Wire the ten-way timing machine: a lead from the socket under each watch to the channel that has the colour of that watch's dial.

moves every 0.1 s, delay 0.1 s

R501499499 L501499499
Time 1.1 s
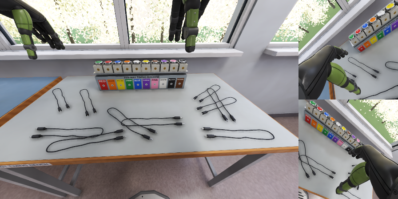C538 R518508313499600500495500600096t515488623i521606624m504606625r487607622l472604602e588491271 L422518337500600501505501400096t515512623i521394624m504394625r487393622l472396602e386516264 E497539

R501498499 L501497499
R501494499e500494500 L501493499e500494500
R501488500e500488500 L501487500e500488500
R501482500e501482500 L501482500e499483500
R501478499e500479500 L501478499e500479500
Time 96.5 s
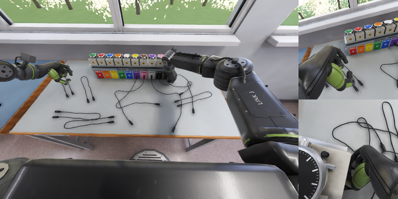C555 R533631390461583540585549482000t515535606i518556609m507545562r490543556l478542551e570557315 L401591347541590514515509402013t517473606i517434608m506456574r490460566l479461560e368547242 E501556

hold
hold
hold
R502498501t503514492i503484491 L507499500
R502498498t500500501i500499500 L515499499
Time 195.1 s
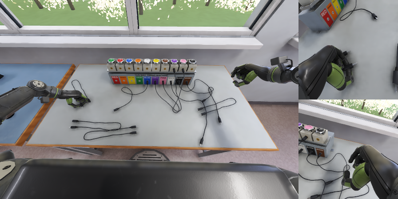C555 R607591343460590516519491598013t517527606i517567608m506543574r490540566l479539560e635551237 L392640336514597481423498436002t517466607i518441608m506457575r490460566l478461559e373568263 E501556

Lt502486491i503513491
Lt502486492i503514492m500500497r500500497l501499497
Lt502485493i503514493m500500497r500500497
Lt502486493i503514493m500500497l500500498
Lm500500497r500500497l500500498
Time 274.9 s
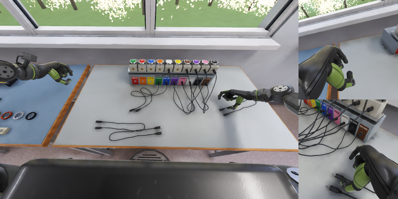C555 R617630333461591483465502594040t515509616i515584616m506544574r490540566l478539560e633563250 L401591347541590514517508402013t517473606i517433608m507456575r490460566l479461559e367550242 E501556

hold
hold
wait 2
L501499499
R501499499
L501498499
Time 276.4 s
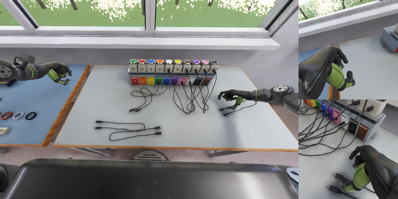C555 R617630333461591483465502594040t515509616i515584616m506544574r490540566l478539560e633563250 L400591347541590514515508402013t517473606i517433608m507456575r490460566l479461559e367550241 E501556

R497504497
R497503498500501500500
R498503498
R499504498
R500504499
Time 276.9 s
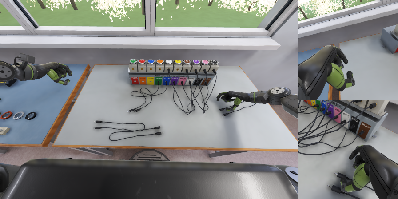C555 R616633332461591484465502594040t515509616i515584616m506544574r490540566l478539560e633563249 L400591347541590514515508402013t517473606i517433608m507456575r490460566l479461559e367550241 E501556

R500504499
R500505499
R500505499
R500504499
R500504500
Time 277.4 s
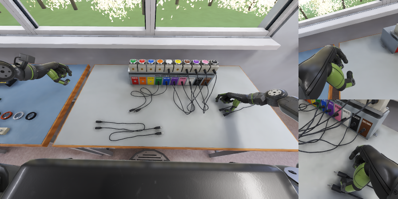C555 R616636332461591483465502594040t515509616i515584616m506544574r490540566l478539560e633565250 L400591347541590514515508402013t517473606i517433608m507456575r490460566l479461559e367550241 E501556

R499504500
R499504499
R500504499
R500499499
hold
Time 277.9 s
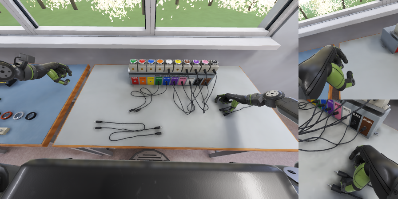C555 R616638332461591484466502594039t515509616i516584616m506544574r490540566l478539560e633566251 L400591347541590514515508402013t517473606i517433608m507456575r490460566l479461559e367550241 E501556

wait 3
Ri499501500
Rt500500499i499500499
R500500500t501511491i501488491
R498503501t502512491
R497504501t502511493i502490494
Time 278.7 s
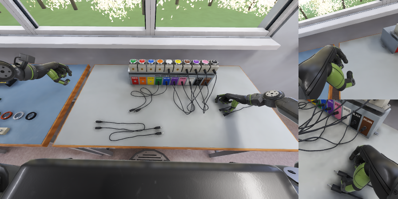C555 R615638332461591484465502594031t516515611i516577612m506544574r490540566l478539560e633566251 L400591347541590514515508402013t517473606i517433608m507456575r490460566l479461559e367550241 E501556

R498504500t501506497i501493498
R499503499t501509499i502488500
R498502498i501488500
R499501498t499498500i500498499l501500499
R500501497t500505498i501494496m500500498r500500498l501500498
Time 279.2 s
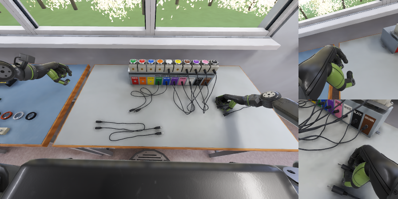C555 R614640332461591483465502594010t517528606i518561608m507544574r490540566l478539560e632567251 L400591347541590514515508402013t517473606i517433608m507456575r490460566l479461559e367550241 E501556

R501501497t501512495i502489493m500500497r500500497l501500497
R501500497i502487494
R501499497t502512496i502490496m500500497r500500497l501500497
R501499497t501505498i501494498m500500497r500500497
R501500497t500507498i501492498m500500497l501500498
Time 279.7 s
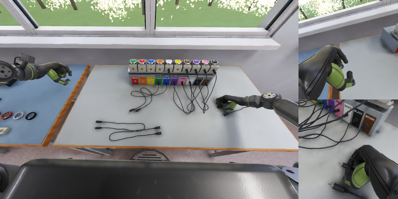C555 R615641331461591484465502594002t518534604i519557605m507544570r490540562l479539556e632567251 L400591347541590514515508402013t517473606i517433608m507456575r490460566l479461559e367550241 E501556

R501500497t500507497i501490496m500500497r500500497l500500498
R501500497t500508497i502489495m500500497l500500498
Rt501510496i503487493m500500497r500501497l500500498
Rt501511494i503486491m500500497l500501498
Rt502513493i504485490m500500497r500501498
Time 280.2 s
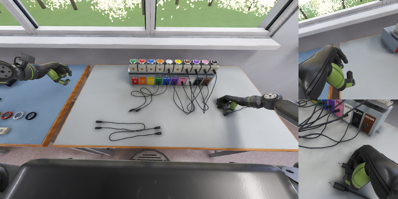C555 R615641331461591484465502594001t518535605i519557607m507544565r490540559l479539553e633567250 L400592347541590514515508402013t517473606i517433608m507456575r490460566l479461559e367550241 E501556

R500501498m500501498
Rr500501499l500501499
hold
hold
Rr499501499l500501499
hold
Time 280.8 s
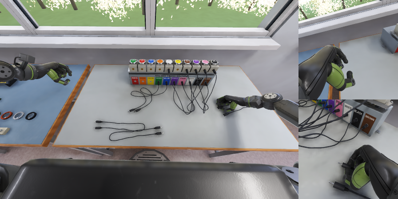C555 R615641331461591484466502594001t518535605i519557607m507545563r490542557l478541551e633567250 L400592347541590514515508402013t517473606i517433608m507456575r490460566l479461559e367550241 E501556

R500497498
R500490499
R499479500501501500500
R498467500501503500500
R495457499500507500500
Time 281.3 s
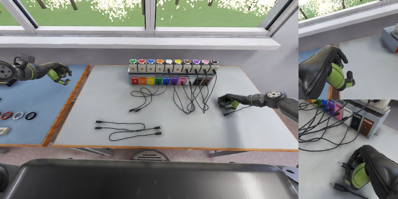C555 R615635331461591485466502594001t518535605i519556607m507545563r490542556l478542551e633564248 L400591347541590514515508402013t517473606i517433608m507456575r490460566l479461559e367550241 E501556

R491450500500510500500t501512494i504484489r500501500
R487448501500513500500
R483448502500515500500
R478450502500517500500
R474453503499518500500
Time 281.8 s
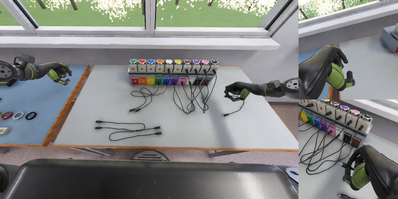C555 R608609332459591494488501599001t518535605i519556607m507545563r490543556l478542551e635551239 L400591347541590514515508402013t517473606i517433608m507456575r490460566l479461559e367550241 E501556

R470457504499518500500
R466461505499518500500
R462466505499519500500
R460470506500519500500
R458475507500519500500
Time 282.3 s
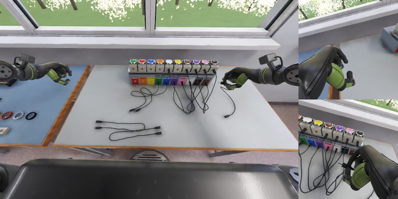C555 R590588335460591506521502598001t518535605i519556607m507545563r490543556l478542551e636547237 L400591347541590514515508402013t517473606i517433608m507456575r490460566l479461559e367550241 E501556

R457480508500519500500e492533550
R455485509500520500500e485533562
R453489509500520500500
R453494509499519499500
R452499509499519499500
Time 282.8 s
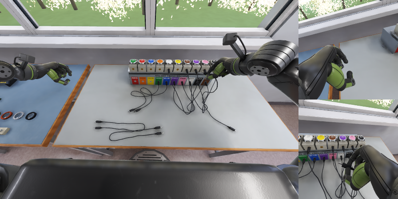C555 R566580340465591520554502584001t518535605i519556607m507545563r490543556l478542551e630563263 L400591347540590514515508402013t517473606i517433608m507456575r490460566l479461559e367550241 E501556

R451504509499519500500e453508566
R451509509500519500500e454493557
R453513509500519499500t501512495i504484488e453484550
R455518510499519500500e453477543
R457523511499519500500e451473537
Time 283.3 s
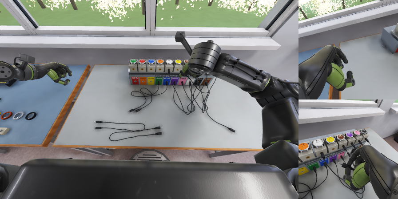C555 R541585346474592530579502561001t518535606i519556607m507545563r490543556l478542551e606565297 L400592347541590514515508402013t517473606i517433608m507456575r490460566l479461559e368550241 E501556

R459528511500519500500e449479531
R461532511500518500500e447487525
R463536511499517500500e445493520
R467538511499517501500e447506514
R471540510500517501500
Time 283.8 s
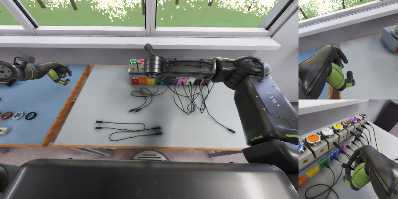C555 R520601353486592536595502531001t517534606i519556607m507545563r490543556l478542551e578555312 L400592347541590514515508402013t517473606i517433608m507456575r490460566l479461559e368550241 E501556

R474543510500516501500
R478545511500515501500
R483542513500513500500
R488536513500511500500
R492525512501507501500
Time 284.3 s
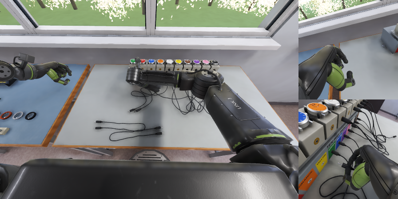C555 R508622359496593538600503505001t517534606i519556607m507545563r490543556l478542551e554568313 L401591347541590514515508402013t517473606i517433608m507456575r490460566l479461559e368550241 E501556

R497515510501504501500
R500506506
Rt501512495i504484487
hold
hold
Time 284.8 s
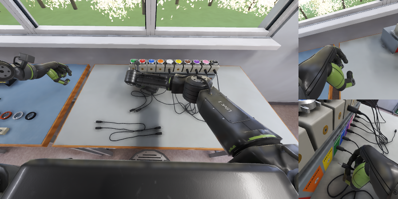C555 R506631364498592539600503498001t517534606i519556607m507545563r490543556l478542551e547572312 L401591347541590514515508402013t517473606i517433608m507456575r490460566l479461559e368550241 E501556

R501499499
hold
hold
R501499501499500500500
R501500504498500500500
R500500508497500500500
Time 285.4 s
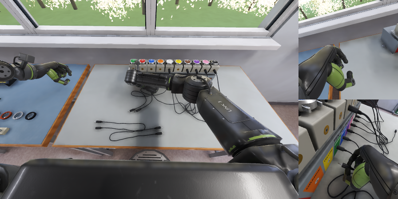C555 R506631365498593538600503498001t517534606i519556607m507545563r490543556l478542551e546572312 L401591347541590514515508402013t517473606i517433608m507456575r490460566l479461559e368550241 E501556

R500501511496501500500
R500500511496501501500
R501499509
R501499508
R501499506
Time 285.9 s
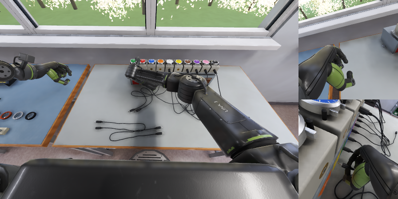C555 R506632370498595532600504497001t517534606i519556607m507545563r490543556l478542551e541571311 L401591347541590514515508402013t517473606i517433608m507456575r490460566l479461559e368550241 E501556

R501498504
R502498503
R501499503
hold
Rt501511496i504483486
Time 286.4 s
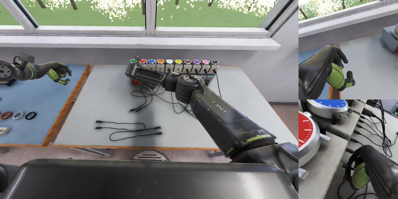C555 R506632373498595532600504497001t517534606i519556607m507545563r490543556l478542551e539571311 L401591347541590514515508402013t517473606i517433608m507456575r490460566l479461559e368550241 E501556

hold
hold
hold
hold
hold
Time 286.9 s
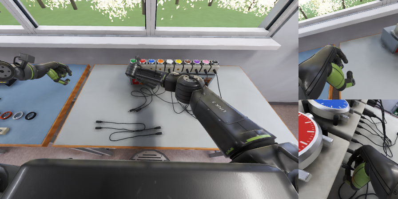C555 R506632373498595533600504497001t517534606i519556607m507545563r490543556l478542551e539571310 L401591347541590514515508402013t517473606i517433608m507456575r490460566l479461559e368550241 E501556

hold
hold
hold
hold
hold
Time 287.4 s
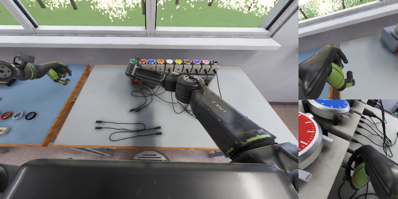C555 R506632373498595533600504497001t517534606i519556607m507545563r490543556l478542551e539571310 L401591347541590514515508402013t517473606i517433608m507456575r490460566l479461559e368550241 E501556

R501499499t502516493i505481483
R501499503500502500500t503521489i506478478
R501499507500504500500t503522488
R501499509500504500500t504524488i507475477
R501498509500504500500
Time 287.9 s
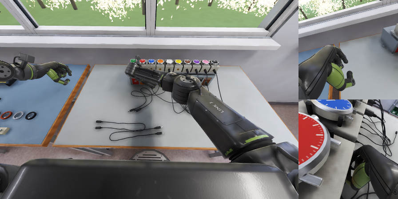C555 R506632374499595532600504493000t516535605i519556607m507545563r490543556l478542551e536571310 L400591347541590514515508402013t517473606i517433608m507456575r490460566l479461559e368550241 E501556

R501498507500504500500t505522489
R501499506501504500500i507475476
R502499506
R502499507501501500500t506524483i506476482
hold
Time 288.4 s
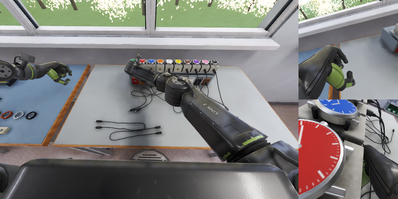C555 R505632376501595532599504487000t515536605i519557607m507545563r490543556l478542551e528570308 L401591347541590514515509402013t517473606i517433608m507456575r490460566l479461559e368550242 E501556

hold
hold
R503499506
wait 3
R503499499t505516490i504481488
R504499497t501505497i501493497
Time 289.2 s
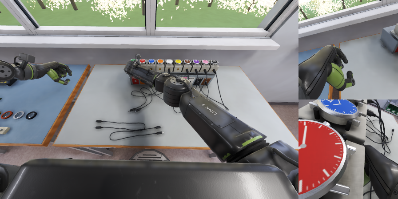C555 R505632377501595532599503486000t514537605i518557608m507545563r490543556l478542551e527570308 L401591347541590514515509402013t517473606i517433608m507456575r490460566l479461559e368550242 E501556

R504499497499500500500t500499500i500501500
R503498497499500500500t499497500i499504500
R503495494500498500500t499495501i499506500m500500501
R503490490500496500500t501491502i499509500m500499505r500500503l500499501
R503479486500494501500t503493501i499506500m500500506r500499504l501498505
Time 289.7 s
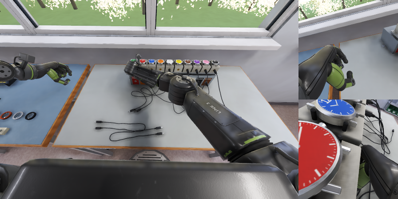C555 R506631374501595532599503488005t514533606i518561608m507545563r490543556l478542551e533570309 L401591347541590514515508402013t517473606i517433608m507456575r490460566l479461559e368550241 E501556

R503469484500492502500t503497500m500500506r500496505l500498504
R505458484500490503500t502500499m500500506r500498506l501499506
R507452485500489503500r500500504e533477509
R510448486500489504500t501501500m500499504r500501503l501500504e534472507
R514447485499489505500r500500502e536463505
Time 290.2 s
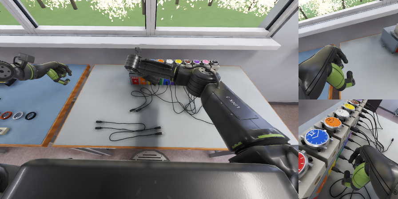C555 R507614367492594533600507504013t517527606i517567608m507544572r490540563l479539557e551564314 L401591347541590514515508402013t517473606i517433608m507456575r490460566l479461559e368550240 E501556

R520450481498489505500e541454501 Le500500501
R526455476498489505500e547451495
R531464471498488506500r500500501e551452488
R534472467498488506500e553457481
R533480467497490505500e549472479
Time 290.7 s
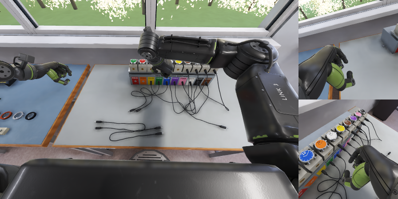C555 R516591357479593529596515522012t517528606i517567608m507543574r490540565l479539559e576541313 L401591347541590514515508402013t517473606i517433608m507456575r490460566l479461559e368550240 E501556

R530487470497492504500
R522493478498494503500
R514498486499496502500
R507499493
hold
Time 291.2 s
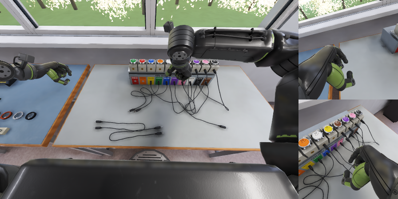C555 R530583342467592522590523537012t517528606i517567608m507543574r490541566l479539559e595534304 L400591347541590514515508402013t517473606i517433608m507456575r490460566l479461559e367550241 E501556

hold
hold
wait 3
R502499499
hold
hold
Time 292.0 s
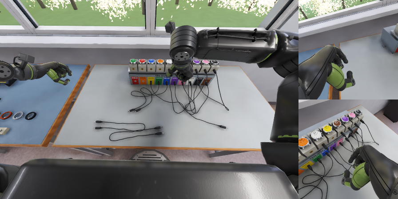C555 R530583342467592522590523537012t517528606i517567608m507543574r490541566l479539559e596534303 L400591347541590514515508402013t517473606i517433608m507456575r490460566l479461559e368550241 E501556

hold
B500498500
B499491500
B497482500
B496472500
B495463500
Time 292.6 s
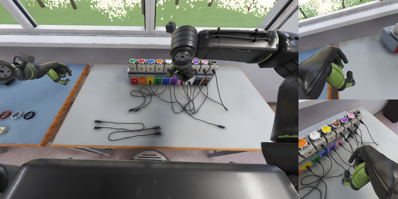C555 R531583342468592522590523537012t517528606i517567608m507543574r490541566l479539559e598534303 L401592347541590514515508402013t517473606i517433608m507456575r490460566l479461559e370550240 E501556

B493454500
B492447500
B492442500
B492438500
B491434500
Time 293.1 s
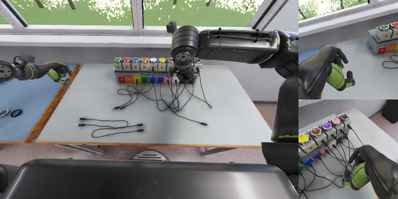C555 R531583342467592522590524537012t517528606i517567608m507543574r490541566l479539559e597534303 L401591347541590514515508402013t517473606i517433608m507456575r490460566l479461559e368550241 E501556

B490431500
B490430500
B490431500
B490433500
B491437500
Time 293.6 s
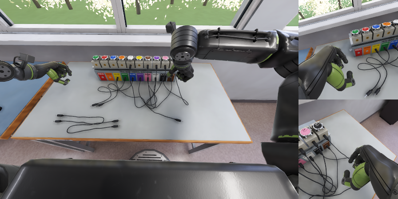C555 R531583342467592522590524537012t517528606i517567608m507543574r490541566l479539559e596534303 L400591347541590514515508402013t517473606i517433608m507456575r490460566l479461559e368550241 E501556

B492442500
B493448500
B493454500
B495462500
B496471500
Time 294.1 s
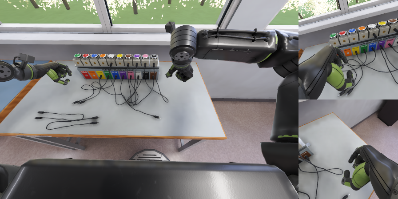C555 R530583342467592522590524537012t517528606i517567608m507543574r490541566l479539559e595534303 L400591347540590514515508402013t517473606i517433608m507456575r490460566l479461559e367550241 E501556

B497481500
B498490500
hold
hold
hold
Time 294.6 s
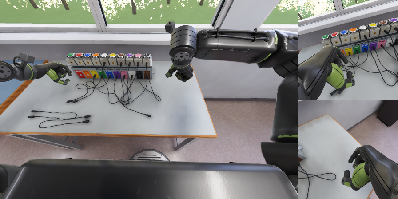C555 R530583342467592522590524537012t517528606i517567608m507543574r490541566l479539559e595534304 L400591347540590514515508402013t517473606i517433608m507456575r490460566l479461559e366550241 E501556

hold
R503499498500500500500
hold
hold
hold
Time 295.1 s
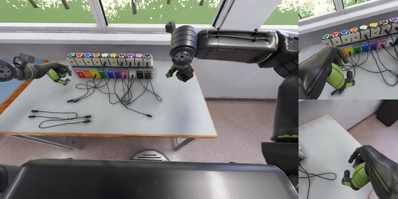C555 R530583342467592522590523537012t517528606i517567608m507543574r490541566l479539559e596534303 L400591347541590514515508402013t517473606i517433608m507456575r490460566l479461559e368550241 E501556

R501499499t500499500 L501499499
R507498499500498500500 L507499498
R514498499501496499500 L516498498500501500500
R525497499502494499500 L528498497500502500500
R536496499503491498500 L539499496499503500500
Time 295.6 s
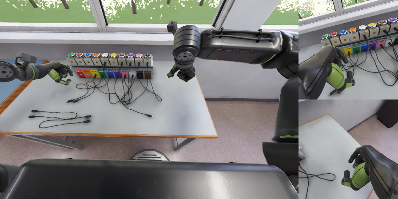C555 R533583342467592521589522540012t517528606i517567608m507543574r490541566l479539559e599534302 L403591346541590514515508401013t517473606i517433608m507456575r490460566l479461559e368550241 E501556

R545495500503487497500 L549500495499504500500
R550496500504485497500 L556501494499504500500
R552497500504484497500e543507452 L557502494499504500500
R552498499505484497500 L557503494499505500500
R549499500505484497500 L556505493499505500500
